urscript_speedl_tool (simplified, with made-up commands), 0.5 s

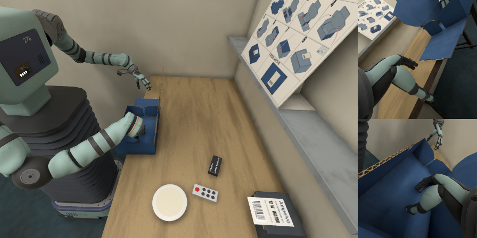R -163 589 497, 0 100 -3, 8 3 100, 49, tips 12 9 105, 18 70 105, 3 70 105. L -208 574 898, 24 96 -15, -81 28 52, 81, tips 12 8 104, 18 -86 105, 4 -86 105. Base. Camera 1405, 2 68 73, 100 -3 0

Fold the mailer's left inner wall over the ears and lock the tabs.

right: speedl(in_tool([0.000, 0.000, 0.000, 0.00, 0.00, 0.00]), a=5)
right: rq_move(101)
right: set_thumb([0.000, 0.000, 0.000])
right: set_index([0.000, 0.000, 0.000])
right: set_middle([0.000, 0.000, 0.000])
left: speedl(in_tool([0.084, 0.064, -0.027, 0.70, 0.32, 0.47]), a=5)
left: rq_move(0)
left: set_thumb([0.000, 0.000, 0.000])
left: set_index([0.000, 0.000, 0.000])
left: set_middle([0.000, 0.000, 0.000])
set_base([0.000, 0.000, 0.000])
